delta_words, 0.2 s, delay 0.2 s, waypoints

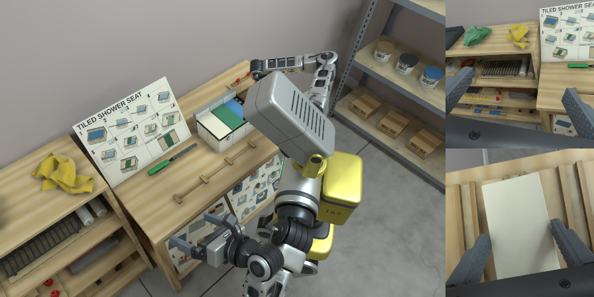R 223 1107 1191, 35 87 35, 71 0 -71, 74. L -72 766 322, -78 37 50, 62 41 67, 110. Base. Camera 1196, 0 80 60, 100 0 0

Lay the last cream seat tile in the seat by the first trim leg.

R left 16 up 55 near 23 ccw 15 close 10 L right 0 B500500501
